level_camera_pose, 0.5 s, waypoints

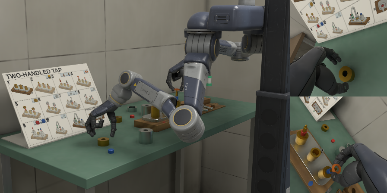R 146 336 1797, 0 100 1, -96 0 27, 20, tips 15 27 124, 24 62 125, 7 64 126, -10 43 56, -22 42 50. L -160 441 1434, 0 100 0, 98 0 -18, 59, tips 15 -10 124, 24 -83 125, 7 -84 125, -10 -40 66, -21 -39 59. Base. Camera 487, 0 20 98, 100 0 0
R536584699500600501404500527020t500500500i500500500m500500500r500500500l500500500 L460610609500600500598500482059t500500500i500500500m500500500r500500500l500500500 B500500500

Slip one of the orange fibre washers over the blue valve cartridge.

R536592699500600502404500527006t501513497i499494498m500493497l501499501 L460610609500600500598500482058
